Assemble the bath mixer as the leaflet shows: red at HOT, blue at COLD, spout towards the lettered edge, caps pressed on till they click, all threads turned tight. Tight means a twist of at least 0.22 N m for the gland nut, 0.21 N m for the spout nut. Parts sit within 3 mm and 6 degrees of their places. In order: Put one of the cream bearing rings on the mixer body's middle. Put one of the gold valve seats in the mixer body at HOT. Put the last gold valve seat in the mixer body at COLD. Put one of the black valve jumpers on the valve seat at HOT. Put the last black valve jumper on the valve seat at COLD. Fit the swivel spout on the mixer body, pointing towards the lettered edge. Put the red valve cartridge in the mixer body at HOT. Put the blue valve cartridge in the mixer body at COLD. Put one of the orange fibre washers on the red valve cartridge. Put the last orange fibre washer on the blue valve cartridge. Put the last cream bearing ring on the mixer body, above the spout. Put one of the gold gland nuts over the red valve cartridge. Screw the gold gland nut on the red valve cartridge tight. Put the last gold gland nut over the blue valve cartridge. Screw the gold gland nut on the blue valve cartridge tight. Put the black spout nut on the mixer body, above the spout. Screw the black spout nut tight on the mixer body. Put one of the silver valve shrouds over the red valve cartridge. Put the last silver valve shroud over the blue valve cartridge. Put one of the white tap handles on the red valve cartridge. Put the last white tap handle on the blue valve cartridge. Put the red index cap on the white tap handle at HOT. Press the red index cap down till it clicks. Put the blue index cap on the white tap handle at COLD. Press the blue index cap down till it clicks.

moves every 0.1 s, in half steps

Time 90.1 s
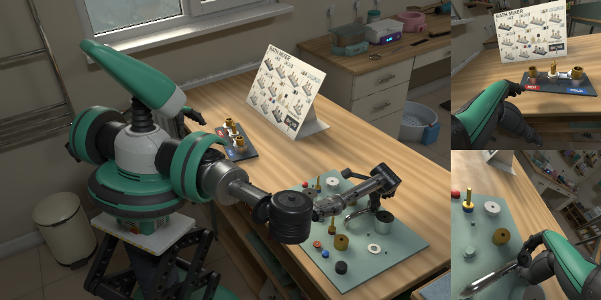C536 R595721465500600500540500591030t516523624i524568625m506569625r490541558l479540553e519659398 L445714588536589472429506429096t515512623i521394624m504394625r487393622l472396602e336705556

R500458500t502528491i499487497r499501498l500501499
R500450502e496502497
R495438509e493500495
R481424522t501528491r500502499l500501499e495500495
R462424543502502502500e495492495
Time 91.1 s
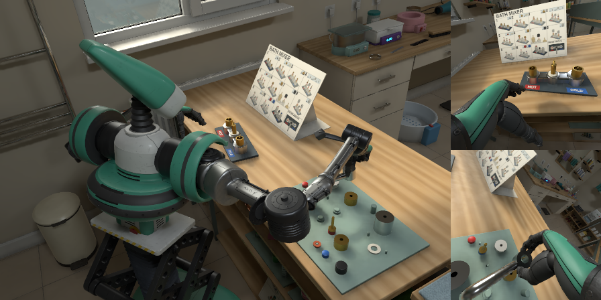C536 R577699486498600502542499591030t515523624i525567625m507569625r490543556l478542551e518656397 L445714588536589472429506429096t515512623i521394624m504394625r487393622l472396602e336705556

R419488588
R420488586501502506500t504528491m499487496
R422490586503502506500e534514533
R422490586503502506500
R422490586503500506500
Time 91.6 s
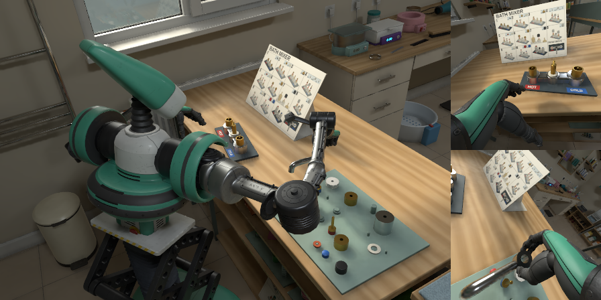C536 R557696508493600503543500590030t515523624i525568625m506569625r490543556l478542551e525657404 L445714588536589472429506429096t515512623i521394624m504394625r487393622l472396602e336705556

R422490586503500506500
R422490586503502506500
R420488586503502506500
R420488586503502506500
R422490586
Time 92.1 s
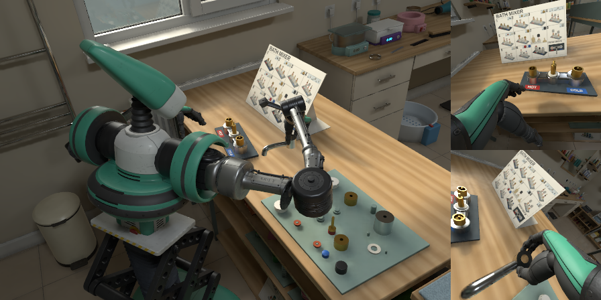C536 R538694530489599506544500590030t515523624i525568625m506569625r490543556l478542551e537662421 L445714588536589472429506429096t515512623i521394624m504394625r487393622l472396602e336705556

R422490586501502504500
R422488586503502505500e530520609
R422488586503502506500e521516612
R422488586503502506500e512512617
R422490586e504512620
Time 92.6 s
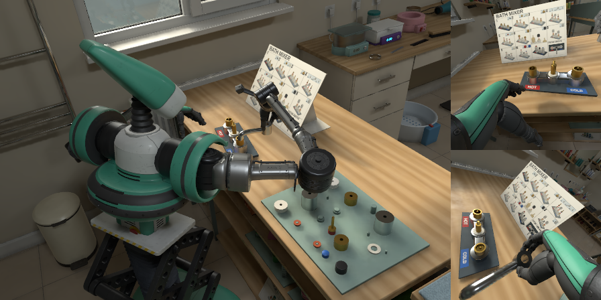C536 R518692552485599508546500589030t515523624i525568625m506569625r490543556l478542551e544667449 L445714588536589472429506429096t515512623i521394624m504394625r487393622l472396602e336705556

R422490586501502504500e494508618
R422488586e484504617
R420490584503502505500e474500614
R422494580e470500603
R429502575501500504500e465500592
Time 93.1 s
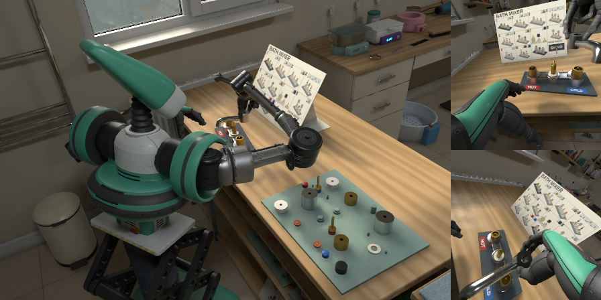C536 R498690573482598509547501588030t515523624i525568625m506569625r490543556l478542551e539668477 L445714588536589472429506429096t515512623i521394624m504394625r487393622l472396602e336705556

R443512563e468504572
R462524543502500502500e478508545
R479532523
R493532509
R498522500
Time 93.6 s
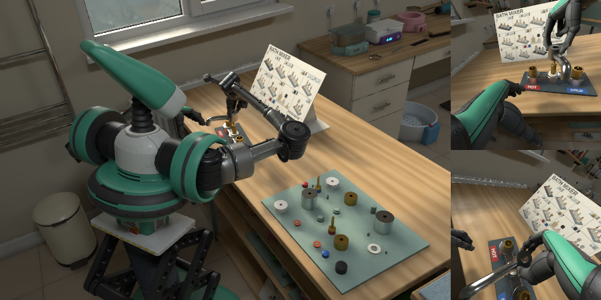C536 R489696584481598509547501588030t515523624i525568625m506569625r490543556l478542551e534671488 L445714588536589472429506429096t515512623i521394624m504394625r487393622l472396602e336705556

R500510498i497487496
hold
hold
hold
R500500500494510497500
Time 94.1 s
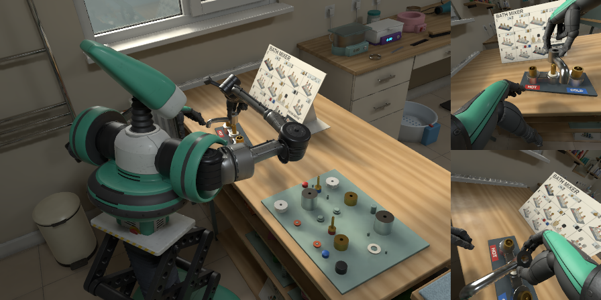C536 R489698584481598509547501588030t515523624i524568625m506569625r490543556l478542551e534671488 L445714588536589472429506429096t515512623i521394624m504394625r487393622l472396602e336705556

R498504500489518494500
R496508501489516494500
R498512502
R500512500
R500512498
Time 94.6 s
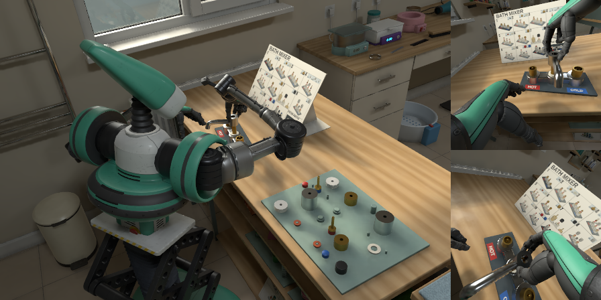C536 R489701584485599505555504583030t515523624i524568625m506569625r490543556l478542551e532671492 L445714588536589472429506429096t515512623i521394624m504394625r487393622l472396602e336705556

hold
hold
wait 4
R500498498
R500496498
hold
